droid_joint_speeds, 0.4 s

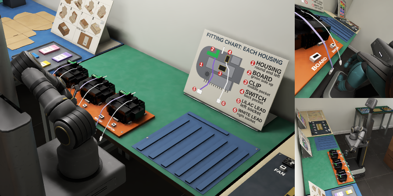R joints -99 56 -40 101 5 64 154, 287 264 12, 25 -3 -97, 1 -100 3, 15, tips 14 20 91, 14 58 92, 6 36 62. Torso joints 551. Base. Camera -512 -936 1079, 57 61 -55, 73 -69 -1

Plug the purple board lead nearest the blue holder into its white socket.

[0.08, 0.06, 0.04, -0.07, 0.02, 0.01, -0.06, 0.81, 0.000, 0.000, 0.000, 0.000, 0.000, 0.000, 0.000, 0.000, 0.000, 0.000, 0.000, 0.000, 0.000]
